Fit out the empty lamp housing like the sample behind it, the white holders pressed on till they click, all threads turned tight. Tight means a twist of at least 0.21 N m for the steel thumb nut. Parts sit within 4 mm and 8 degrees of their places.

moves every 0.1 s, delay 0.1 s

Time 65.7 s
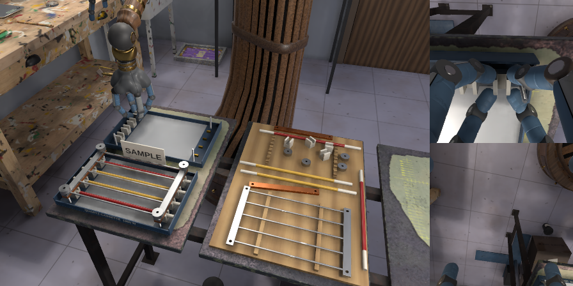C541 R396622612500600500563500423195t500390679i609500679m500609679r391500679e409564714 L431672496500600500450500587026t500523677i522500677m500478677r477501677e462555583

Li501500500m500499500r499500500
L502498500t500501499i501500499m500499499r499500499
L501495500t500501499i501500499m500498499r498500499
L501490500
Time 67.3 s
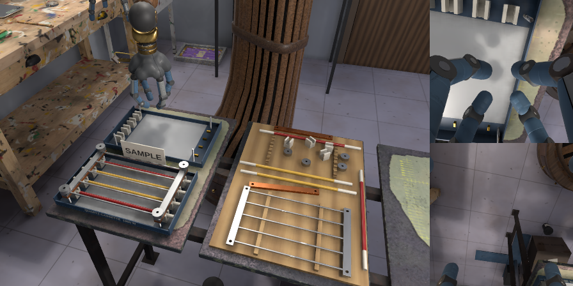C541 R396622612500600500563500423195t500390679i609500679m500609679r391500679e409564714 L453656490499600500437499578041t500530679i529500678m500470679r470500679e460545586

L558500483500486499500
L559500482500483499500e496504477
L559500483500482499500e496503473
L559500483500481500500e497506470
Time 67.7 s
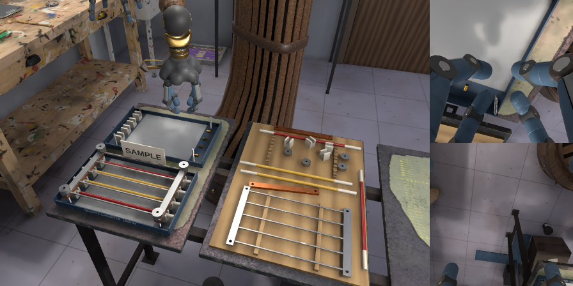C541 R396622612500600500563500423195t500390679i609500679m500609679r391500679e409564714 L478656482500600500421500561041t500530679i529500678m500470679r470500679e459547578

L559499482500480500500e497506466
L559500482500480499500e498506463
L558499483500481499500
L558500483500481500500
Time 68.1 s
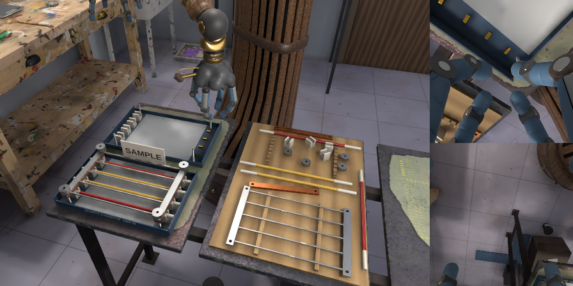C541 R396622612500600500563500423195t500390679i609500679m500609679r391500679e409564714 L503656475500600500406500535041t500530679i529500678m500470679r470500679e458550563

L559500483500481500500
L559500483500483500500
L558501483500485499500
L558503483500487499500
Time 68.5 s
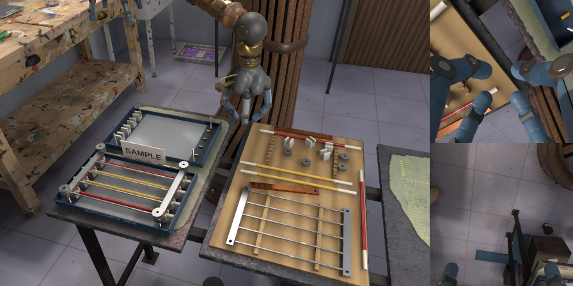C541 R396622612500600500563500423195t500390679i609500679m500609679r391500679e409564714 L529656468500600500400500509041t500530679i529500678m501470679r470500679e461555543

L556505483500489500500
L553507484500490500500
L544508487500492500500e520512462
L534507490499494500500
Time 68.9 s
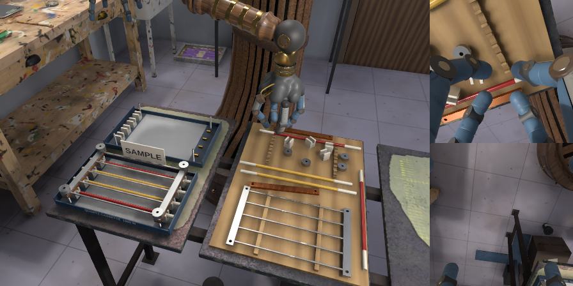C541 R396622612500600500563500423195t500390679i609500679m500609679r391500679e409564715 L552658461500600501400500492041t500530679i529500678m501470679r470500679e470562522

L523506493499496499500
L515504497500496499500
L508501499
hold
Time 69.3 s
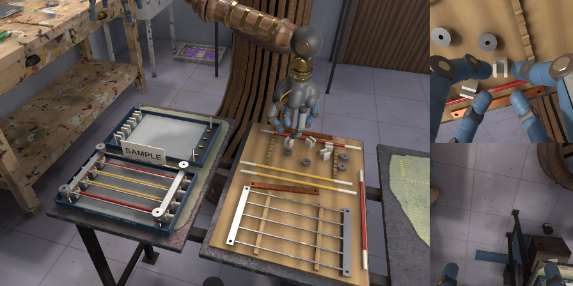C541 R396622612500600500563500423195t500390679i609500679m500609679r391500679e410564715 L561661459500600501401500485041t500530679i529500678m500470679r470500679e476566512

hold
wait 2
L500501500
hold
hold
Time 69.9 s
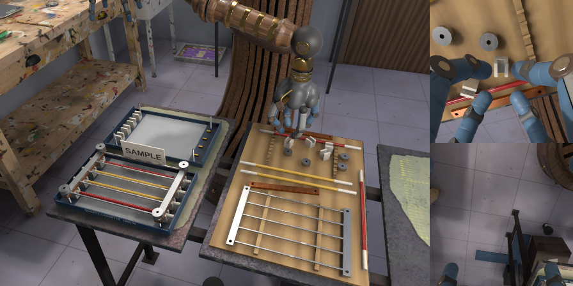C541 R396622612500600500563500423195t500390679i609500679m500609679r391500679e409564715 L561661458500600500401500485041t500530679i529500678m501470679r470500679e476566512

hold
L501503500
L501506500
L502510500
L502514499
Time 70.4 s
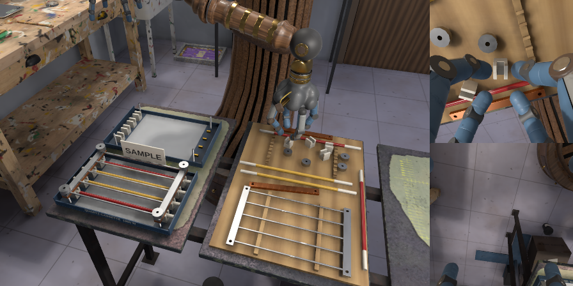C541 R396622612500600500563500423195t500390679i609500679m500609679r391500679e409564715 L560663458500600500401500485041t500530679i529500678m501470679r470500679e476566512

L502517500
L501516500499500501500
L501512500
L501507500t500498500i498500500m499503500r503500500
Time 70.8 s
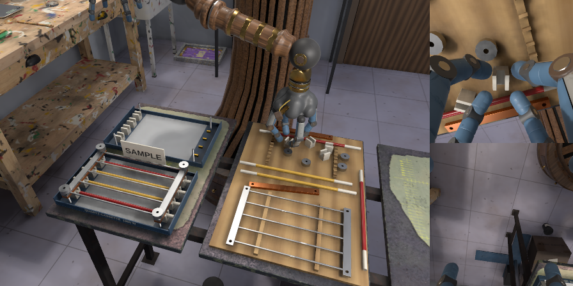C541 R396622612500600500563500423195t500390679i609500679m500609679r391500679e409564715 L561670458500600500401500485041t500530679i529500678m501470679r470500679e478570513

L501504500t500496500i496500500m499505500r505500500
L501503500t500496500m500506500
Lt500496500i496500500r504500500
Lt500498499i496500499m500505498r505500498
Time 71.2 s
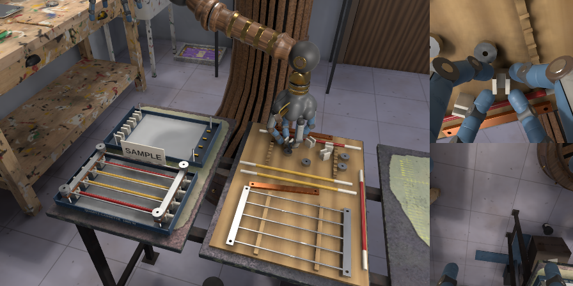C541 R396622612500600500563500423195t500390679i609500679m500609679r391500679e409564715 L560671458500600500401500485032t500526679i526500678m500474679r474500679e478570513

Lt500492495i487500493m500514492r514499492
Lt500486492i480500488m500522487r522499487
L502499500t500485491i477500486m500523486r523499486
L502496500t500481490i472500483m499528483r528499483
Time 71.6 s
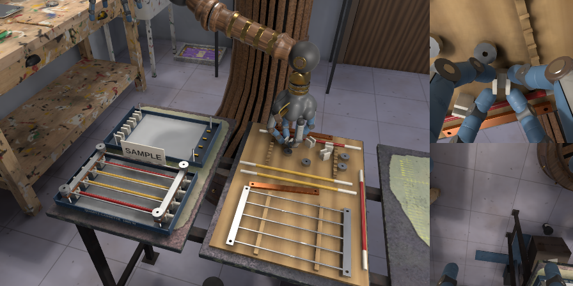C541 R396622612500600500563500423195t500390679i609500679m500609679r391500679e409564715 L560671458500600500401500485027t500524677i523500677m501477677r477501677e478570513

L501491500t500480489i470500481m499531481r531500481
L501484500t500479488i468500480m499532479r532500480
L500477500i469500480r531500480
L496474499501503500500t500480488m498531480r530499480
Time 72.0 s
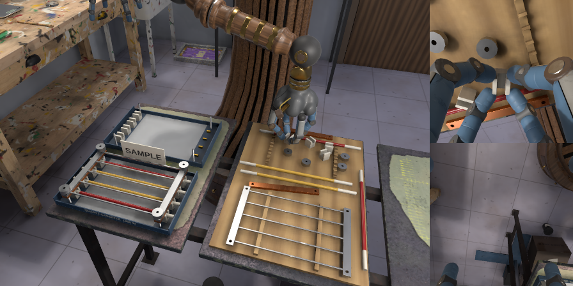C541 R396622612500600500563500423195t500390679i609500679m500609679r391500679e409564715 L561666458500600499401500485026t500523677i523500677m501478677r478501677e477569513

L491475498501506500500i470500481m498530481r529499481
L482481497500509500500
L472488496500511500500
L461495494500514500500e485490525
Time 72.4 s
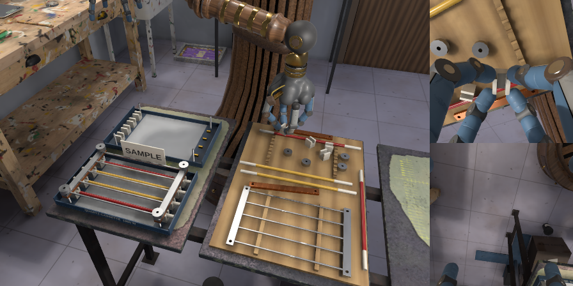C541 R396622612500600500563500423195t500390679i609500679m500609679r391500679e409564715 L554656457500600500400500495026t500523677i523500677m501478677r478501677e473564516

L454499493500518500500e485491528
L451500492500523500500
L451500492500527500500
L451500492500528501500
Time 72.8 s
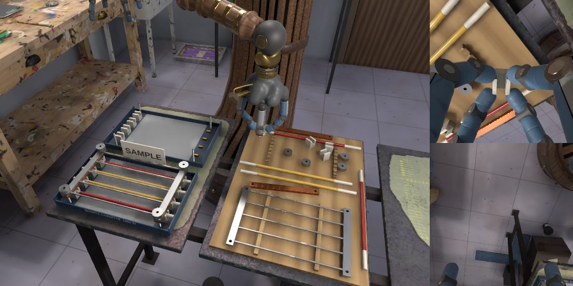C541 R396623612500600500563500423195t500390679i609500679m500609679r391500679e409564715 L534656454501600500403501526026t500523677i523500677m501478677r478501677e467562528

L451500492500529501500
L451500492500529500500
L451500492500528500500
L451500492500524501500e498500513
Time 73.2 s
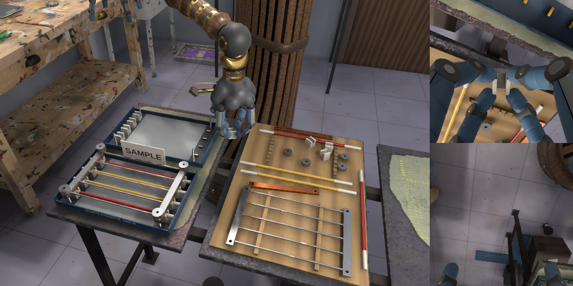C541 R396622612500600500563500423195t500390679i609500679m500609679r391500679e409564714 L511656450501600500424501564026t500523677i523500677m501478677r478501677e465564540

L453500493500520501500t500481489i471500481m497529481r529500482e497497509
L459500494500516501500
L467500495500513501500
L479500496500509501500
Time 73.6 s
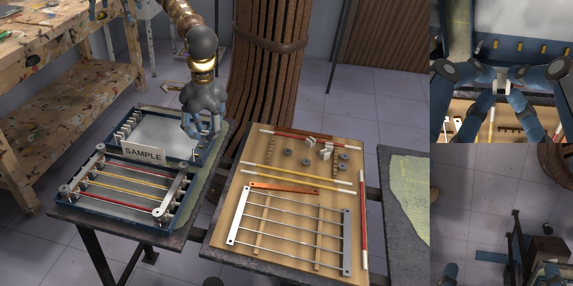C541 R396622612500600500563500423195t500390679i609500679m500609679r391500679e409564714 L492656447501600500445500584026t500523677i523500677m500478677r478501677e464564545

L488500498500506501500
L495500499500504501500
hold
hold
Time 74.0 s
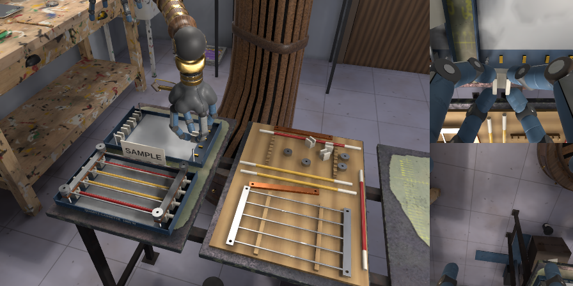C541 R396622612500600500563500423195t500390679i609500679m500609679r391500679e409564715 L486656446500600500453500588026t500523677i523500677m500478677r478501677e464564546

hold
hold
L502499500
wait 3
L502501499500499500500
L502504499500497500500
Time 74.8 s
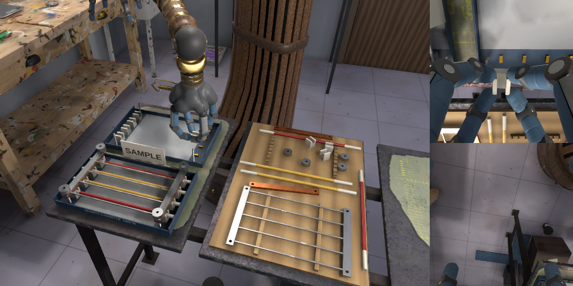C541 R396622612500600500563500423195t500390679i609500679m500609679r391500679e409564715 L486656446500600500452500588026t500523677i523500677m500478677r478501677e464564546

L502509500500497500500
L501513500500498500500
L501518500
L501520500e504507498
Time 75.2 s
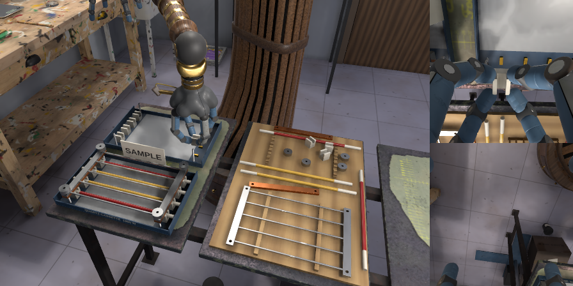C541 R396622612500600500563500423195t500390679i609500679m500609679r391500679e409564715 L487660446500600500449500586026t500523677i523500677m500478677r478501677e465566545

L501518500e504506498
L501515500e504506498
L502510500e503504499
L501506500
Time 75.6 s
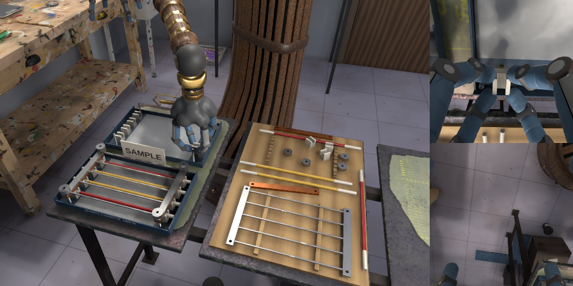C541 R396622612500600500563500423195t500390679i609500679m500609679r391500679e409564715 L487669446500600500449500586026t500523677i523500677m500478677r478501677e467569544

L501504500
L502505500
L501506500
L501506500
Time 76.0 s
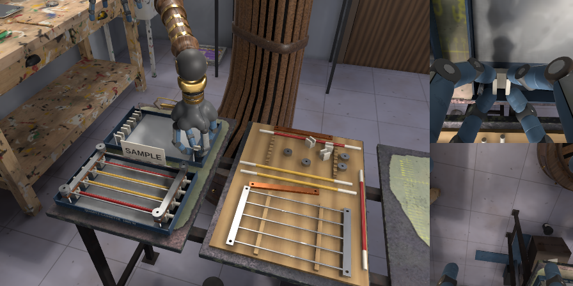C541 R396622612500600500563500423195t500390679i609500679m500609679r391500679e410564715 L487670446500600500449500586026t500523677i523500677m500478677r478501677e468570544

L502510500t501480488i470501481m498529482r529499481
L502512500
L502510500
L502506500i470500481m500531480r531499480
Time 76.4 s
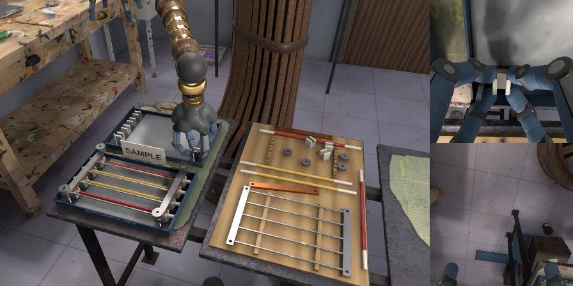C541 R396622612500600500563500423195t500390679i609500679m500609679r391500679e409564714 L486673446500600500449500586026t500523677i523500676m500478677r478501677e469571544

L502502500
L502498500
L502498500
L502498500
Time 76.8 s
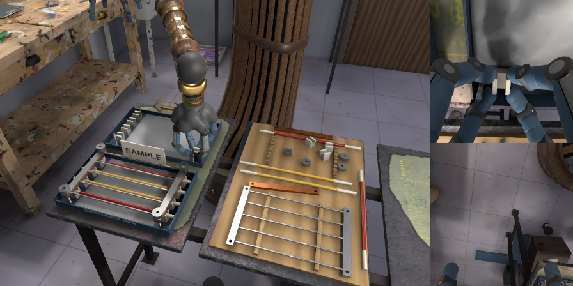C541 R396623612500600500563500423195t500390679i609500679m500609679r391500679e409564714 L486672446500600500449500586026t500523677i523500677m501478677r478501677e468571544

hold
hold
Lt500484491i476500486m499524485r524499485
L502499500t500495497i491500496m499509496r509500496
L502498500t500501500i501500500m500499500r499500500
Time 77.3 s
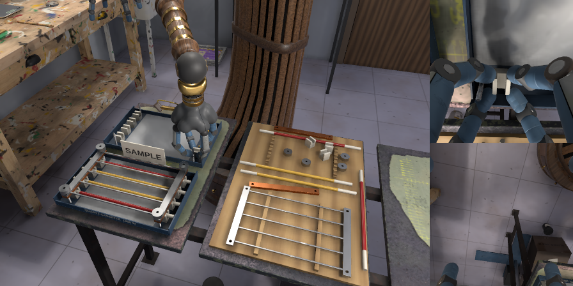C541 R396622612500600500563500423195t500390679i609500679m500609679r391500679e410564715 L486672446500600500449500586026t500524677i523500677m501478677r478501677e468571544

L502497500t500501500m500499500r499500500
L502494500t500501500i501500500m500498500r499500500
L501490500t500501499r499500499
L501482500i500500499
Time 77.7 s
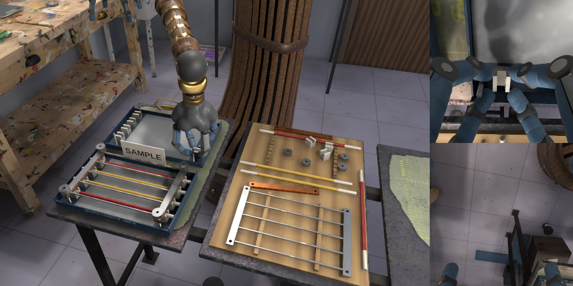C541 R396622612500600500563500423195t500390679i609500679m500609679r391500679e410564715 L487671446500600500449500586031t500527678i526500678m501476678r476501678e468571544

L501476500t500501500i501500499m500497500r497500500e493488501
L501473500t500502501i503500500m499496500r496499501e492486501
L502474500t500502502i503500502m499496501r496499502e493488501
L505481500t500502501i503500502m499497501r497499501e496492500
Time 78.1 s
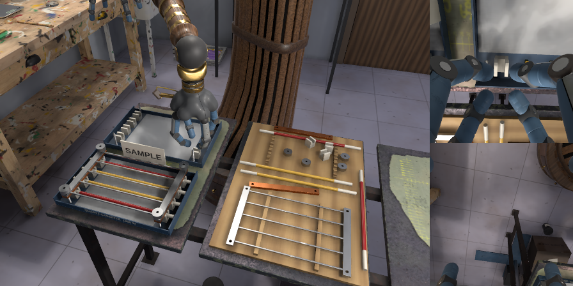C541 R396622612500600500563500423195t500390679i609500679m500609679r391500679e409564715 L487660446500600500449500586036t500528677i527500677m501472678r473500678e466566545

L512488500500499500500t500502501r498500501
L522494500
L531498501r499500500
L541500501r499500500
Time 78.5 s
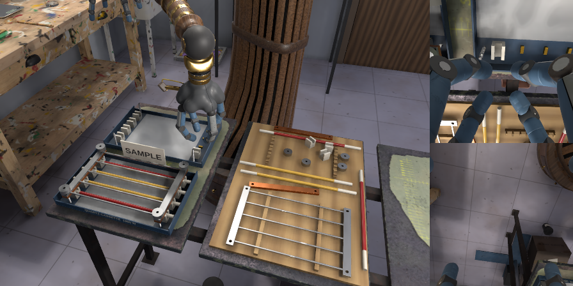C541 R396622612500600500563500423195t500390679i609500679m500609679r391500679e409564715 L493656447500600500449500586040t500530679i529500679m500471678r471500679e465564545

L549500502e507510488
L556500503e508511484
L559500503e511514482
L559500502e513515480
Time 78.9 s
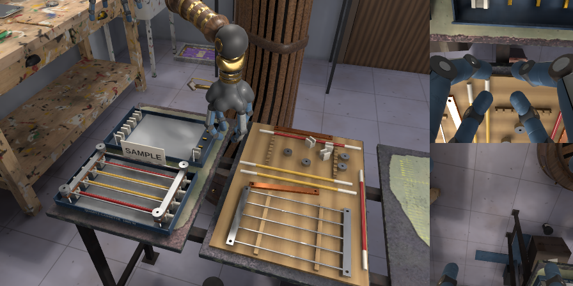C541 R396622612500600500563500423195t500390679i609500679m500609679r391500679e409564715 L515656448500600500449500586040t500530679i529500679m500471678r470500679e468569540

L559500502e515515478
L560501503e517516476
L560500503e519517475
L559500502e521517474
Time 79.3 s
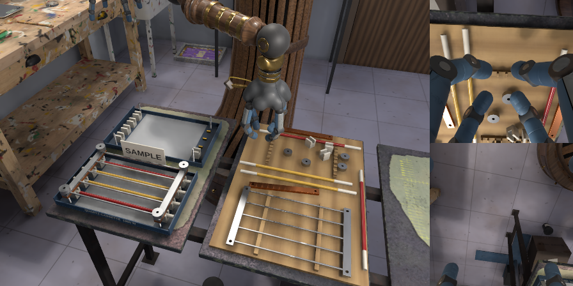C541 R396622612500600500563500423195t500390679i609500679m500609679r391500679e410564715 L540656449500600500449500586040t500530679i529500679m500471678r470500679e474576531

L559500502e523517473
L559502502e526517472
L559504503e529518472
L557506503
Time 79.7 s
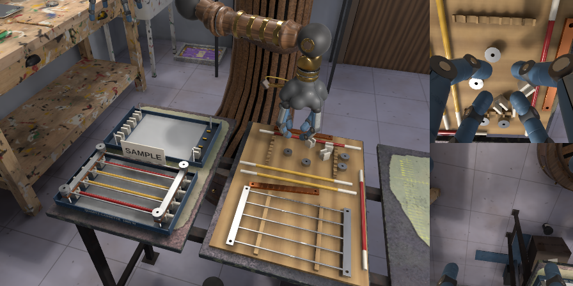C541 R396622612500600500563500423195t500390679i609500679m500609679r391500679e410564715 L569656451500600500449500586040t500530679i529500679m500471678r470500679e488585515

L553507502
L544507502
L535507502
L523506501
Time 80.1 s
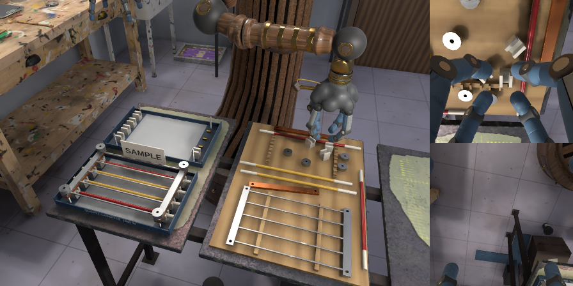C541 R396622612500600500563500423195t500390679i609500679m500609679r391500679e410564715 L587659452500600500449500586040t500530679i529500679m500471678r470500679e499591508

L514504501
L507502501
hold
hold
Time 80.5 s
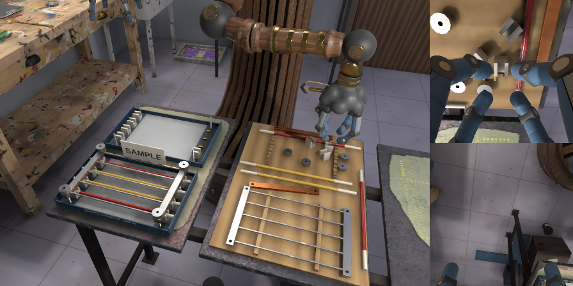C541 R396622612500600500563500423195t500390679i609500679m500609679r391500679e409564715 L592661452500600500449500586040t500530679i529500679m500471678r470500679e504593506

hold
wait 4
L500503500t500499499i498500499m500502499r502500499
L500506500t500494498i491500497m500508497r508500497
L501511500500501500500t500498499i497500499m500502499r502500499
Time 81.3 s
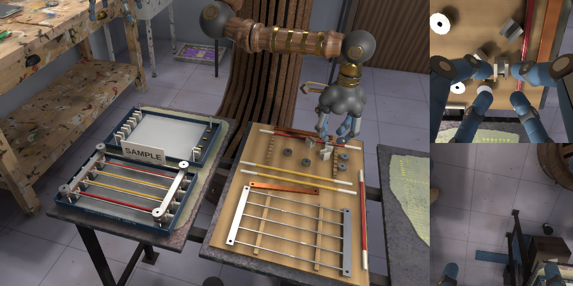C541 R396622612500600500563500423195t500390679i609500679m500609679r391500679e409564715 L592662452500600500449500586038t500529678i528500678m500471678r471500678e503593506

L501515500t500494497i491500496m500508496r508500496e500501502
L500517500t500502502i504500502m500497502r497500502
L500516500t500499500i498500500m500502500r502500500
L501512501t500495498i493500497m500507497r507500497
